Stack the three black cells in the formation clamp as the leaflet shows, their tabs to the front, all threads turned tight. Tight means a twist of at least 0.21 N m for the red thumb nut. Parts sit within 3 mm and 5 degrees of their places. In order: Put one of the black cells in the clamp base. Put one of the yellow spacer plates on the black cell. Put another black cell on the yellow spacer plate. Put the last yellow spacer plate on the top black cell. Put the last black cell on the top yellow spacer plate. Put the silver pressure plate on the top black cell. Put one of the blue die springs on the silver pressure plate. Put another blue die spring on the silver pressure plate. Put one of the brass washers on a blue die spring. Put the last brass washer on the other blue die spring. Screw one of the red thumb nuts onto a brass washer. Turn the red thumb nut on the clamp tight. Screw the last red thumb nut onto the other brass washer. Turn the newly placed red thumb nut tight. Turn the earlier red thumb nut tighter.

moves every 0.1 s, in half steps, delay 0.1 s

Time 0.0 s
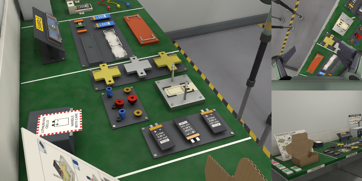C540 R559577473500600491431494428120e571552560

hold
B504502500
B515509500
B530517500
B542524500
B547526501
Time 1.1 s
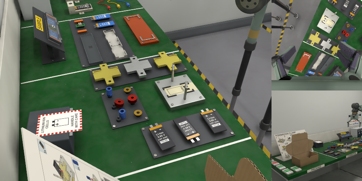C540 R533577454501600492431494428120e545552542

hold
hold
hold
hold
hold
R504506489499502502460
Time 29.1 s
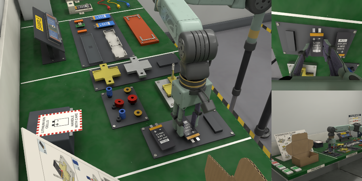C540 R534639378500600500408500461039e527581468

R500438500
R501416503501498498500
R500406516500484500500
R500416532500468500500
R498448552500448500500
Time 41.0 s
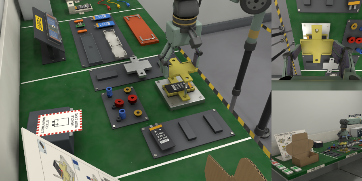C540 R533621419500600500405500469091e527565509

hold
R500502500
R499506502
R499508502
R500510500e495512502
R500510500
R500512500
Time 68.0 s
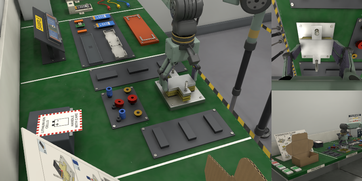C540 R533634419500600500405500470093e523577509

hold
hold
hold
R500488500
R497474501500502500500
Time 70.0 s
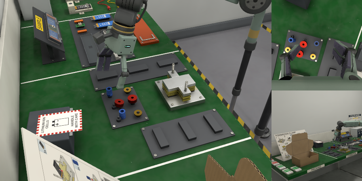C540 R480627417471594481446500584100e525574515

hold
hold
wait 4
R500504500500500500460
R502506501500500500460
R502506501500500500460
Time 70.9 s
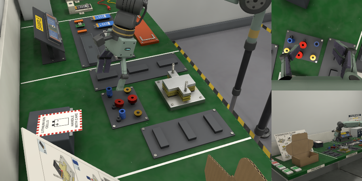C540 R480629417471594481446500584099e524575515

R502504501500500500460
R501510498500500500460
R499516497500500500460
R497522498500500500462
R493526496
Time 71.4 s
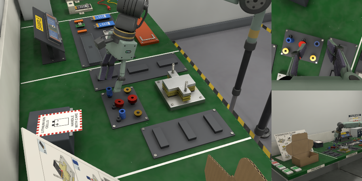C540 R480631417471594481446500584060e524576515

R491526495
R491522495
R497512498
hold
R500500500
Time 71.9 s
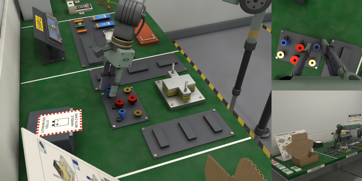C540 R478637416471594481446500584031e523579514

hold
hold
hold
R500500500500500500481
hold
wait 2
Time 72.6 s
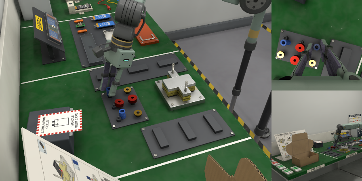C540 R478637416471594481446500584020e523579514

hold
hold
hold
R500500500500500500492
hold
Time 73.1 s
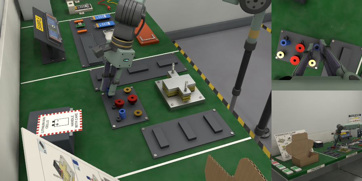C540 R478637416471594481446500584017e523579514

hold
hold
hold
R500486500
R503466499
R511436501
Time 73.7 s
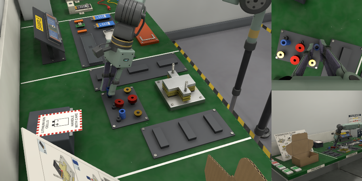C540 R478636416471594481446500584017e523579514

R526412508500498500500e511464509
R556410515500496500500
R586428523500492500500
R608458529503490499500
R620480531501490498500e521484549
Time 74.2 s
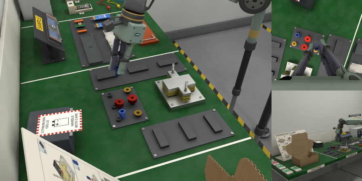C540 R489617419470593480444500583017e527569519

R624494533501490498500e509516544
R625498534501490498500e507520541
R616500531501490498500
R602502528502492497500
R565512516
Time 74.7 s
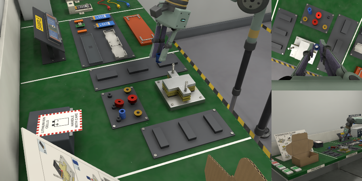C540 R521614428472593477437499577017e531569531

R528524507501498498500
R511520501
hold
R500500500
hold
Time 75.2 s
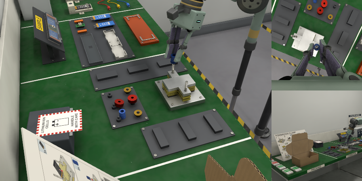C540 R530617431473594478435499576017e532569533

hold
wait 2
R500502500
R502506501
R502510501
R500510500
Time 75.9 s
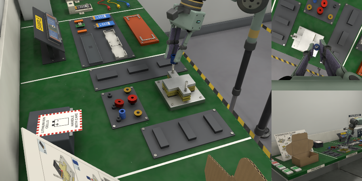C540 R530617431473594478435500576017e532569533

R500510500
R500510500
R500510500
R500510500
R500510500
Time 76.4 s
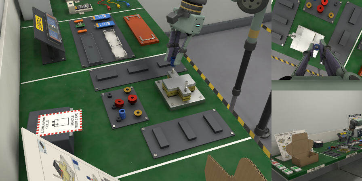C540 R530620431473594478435499576017e531570533

R500512500
R500512500
R500510500
R500510500
R500510500
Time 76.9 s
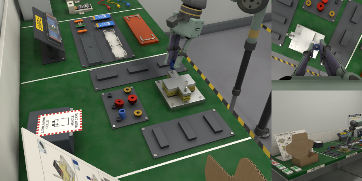C540 R530623431473594478435500576017e531571534

R500510500
R500510500
R502512501
R500510500
R500508500
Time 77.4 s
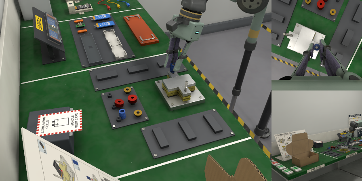C540 R530626431473594478435500576017e531572534

R500508500
R500506500
hold
hold
R500502500500500500512
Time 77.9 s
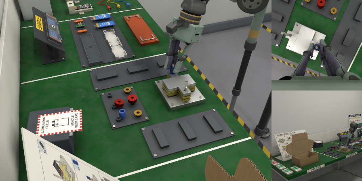C540 R530628431473594478435500576017e530573534

hold
hold
hold
hold
hold
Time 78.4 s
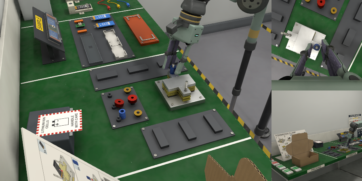C540 R530628431473594478435500576029e530573534

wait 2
R500486500
R498470499
R491448492
R480438479
R452456455500504500500
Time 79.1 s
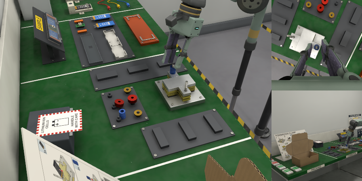C540 R528620430473594477435500576029e531570533

R427486431500508500500e475500431
R410500419500508500500
R409502416499508502500
R409500416499508502500
R411502417499508502500
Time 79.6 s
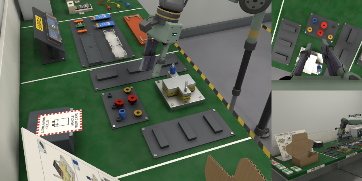C540 R509616411472594479440500580029e526569515

R413512423498508503500
R422524431498506503500
R453548457
R480568482
R497564498
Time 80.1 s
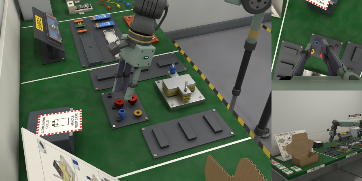C540 R491623394471594481444500583029e524573495

R499544502
R500520500
hold
hold
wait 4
R502510501500502500503
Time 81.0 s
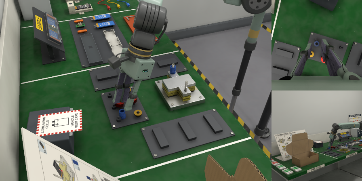C540 R491631394470593480444500583029e522578496

R500522500
R497528498
R494528494
R492526493
R493524496
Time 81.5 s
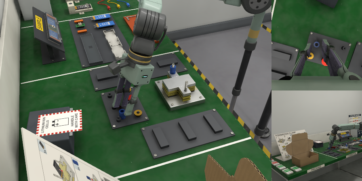C540 R491636394470593480444500583032e522580495

R495512497
R498504499
hold
hold
hold
R500500500500500500480
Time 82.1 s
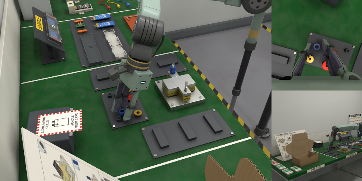C540 R490639393470593480444500583032e521582494

hold
hold
hold
hold
hold
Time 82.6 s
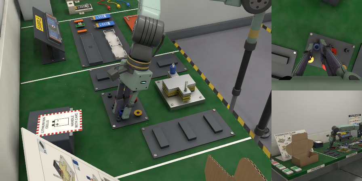C540 R490639393470593480444500583018e521582494

hold
R500498500500500500492
hold
hold
hold
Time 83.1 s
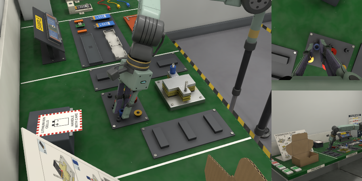C540 R490639393470593480444500583017e522582494

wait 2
R500488500
R502470501
R510440503500498500500
R523420508
R551414515500494500500
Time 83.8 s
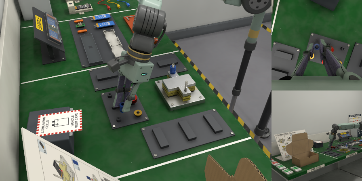C540 R491630394470593480444500583017e522579495

R579424522500492500500
R599448528501490498500
R610470533501488498500e508480539
R615484536501488498500
R615488536501488498500
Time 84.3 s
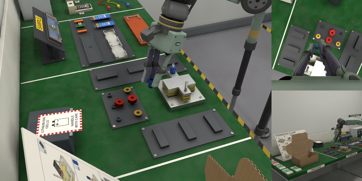C540 R514615401471593477437500578017e525568503

R610492533501488498500e501504519
R594498528501490498500e493526505
R559510517501494498500
R528520507
R508518502
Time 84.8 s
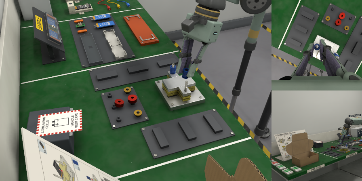C540 R537615408473593475431500572017e525569508

hold
hold
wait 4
R500502500
R502508501
R502510501
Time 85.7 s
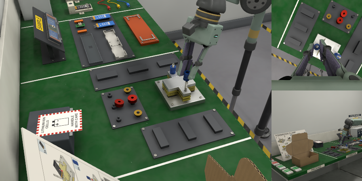C540 R537617408474593475431500572017e525570508

R500512500
R500512500
R501512498
R500512500
R500512500
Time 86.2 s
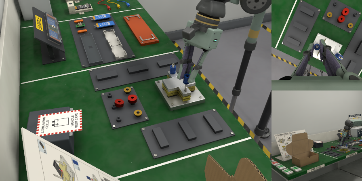C540 R537620408474593475431500572017e524572508

R500512500
R500512500
R500512500
R500510500
R500510500
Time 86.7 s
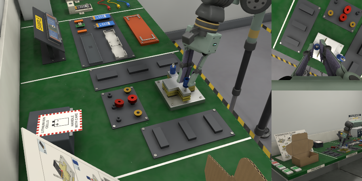C540 R537623408474593475431500572017e524573508

R500512500
R500512500
R500512500
R500510500
R500508500
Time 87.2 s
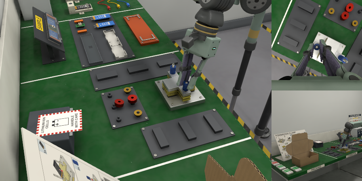C540 R537626408474593475431500572017e524574508

R500506500
hold
hold
hold
R500500500500498500512
hold
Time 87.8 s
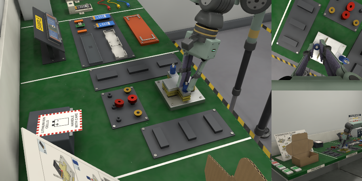C540 R537627408474593475431500572017e523575508

hold
hold
hold
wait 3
R500486500500500500507
R500468500
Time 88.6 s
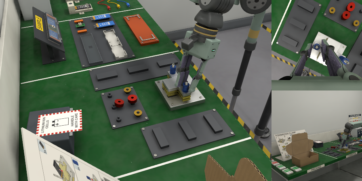C540 R537627408474593475430500572029e523575509

R492444498
R477430492501500498500
R440448480502502497500
R404482466505500496500e493512475
R384500462505500496500e490522465
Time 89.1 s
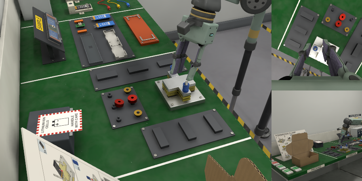C540 R532614406475594476431500572036e525570508

R382506461504500498500
R398520465503500499500
R416538471501500498500
R452562484
R482576495
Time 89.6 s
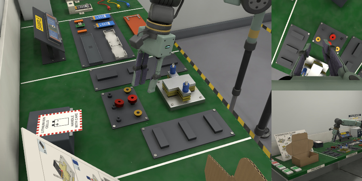C540 R504618396479596479430500572036e523576498

R500566500
R502542501
R500520500
hold
R501500498
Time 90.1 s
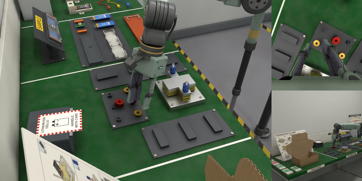C540 R502632396479595479431500572036e521582498

hold
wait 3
R500510500
R498520499
R498528496
R498530496
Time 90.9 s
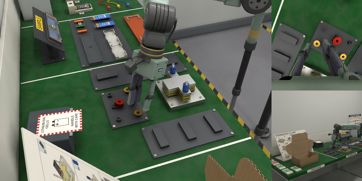C540 R502634395479595479431500572036e521583498

R498526496
R496520495
R497510498
R498504499502500501500
hold
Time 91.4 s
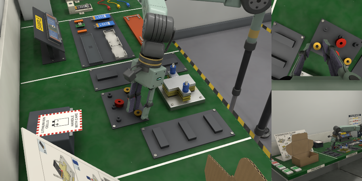C540 R501640394479595479430500572036e521586497

R500500500
hold
hold
R500500500500500500481
hold
hold
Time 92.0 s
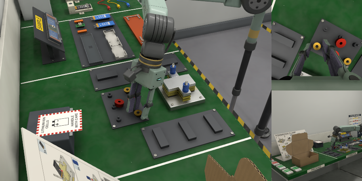C540 R501640394478595480430500572034e521586497

hold
hold
hold
R500500500500500500493
R500500500500500500504
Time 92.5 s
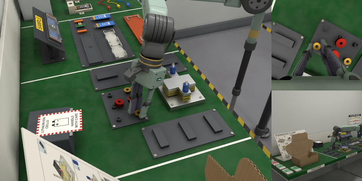C540 R501640394478595480430500572022e521586497

hold
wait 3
R500488500
R500474500
R500448500
R503428502
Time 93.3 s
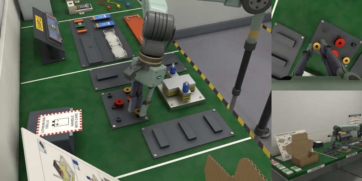C540 R501637394478595480430500572022e521585497

R523416508500498500500
R546418517500494500500
R574442528501492498500e507474529
R593470534501490498500
R601490537501490498500
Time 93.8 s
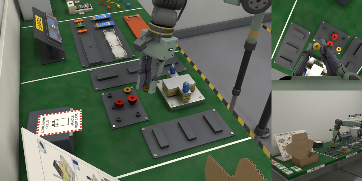C540 R511618398479595478428500569022e523575500

R603496538501490498500
R595500535501490498500
R576504529501492498500
R546514517
R518522505501498498500
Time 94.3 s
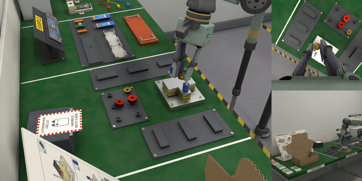C540 R535617408481595477422500563022e524572508

R504518500
hold
hold
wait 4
R500502500
R500506500
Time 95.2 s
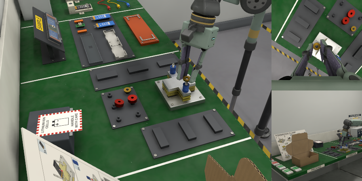C540 R537620408482596477422500562022e524573509

R500510500
R500512500
R500512500
R500512500
R500510500
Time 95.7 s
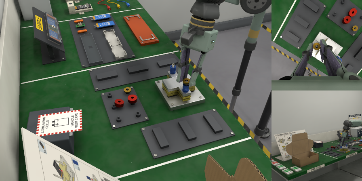C540 R537622408482596477422500562022e523574509

R500508500
R500506500
hold
hold
hold
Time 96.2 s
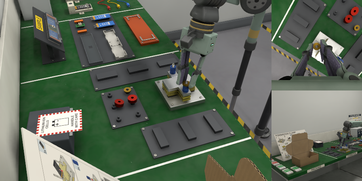C540 R537624408482596477422500562022e523575509

R500500500500500500511
hold
hold
hold
hold
hold
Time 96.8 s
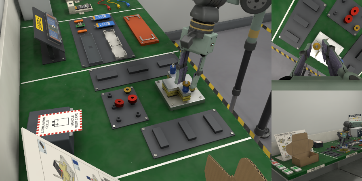C540 R537624408482596477422500562033e523575509

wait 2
R500488500500500500503
R499474502
R487456506500502500500e504488505
R469448510500506500500e505488512
R436462519500514500500e504494521
R408486528501520498500
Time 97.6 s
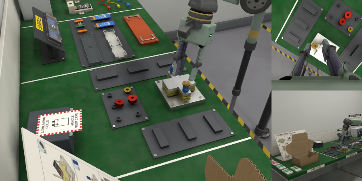C540 R534616409481596477423500564036e524573510

R391500535501522498500
R391502535500520500500
R392502536502522501500
R396510533502522501500
R415536528500518500500
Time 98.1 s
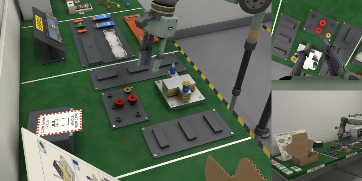C540 R507614417479596482436501577036e525574517

R444560519499512502500
R469574510
R489574503
R500558500
R500536500
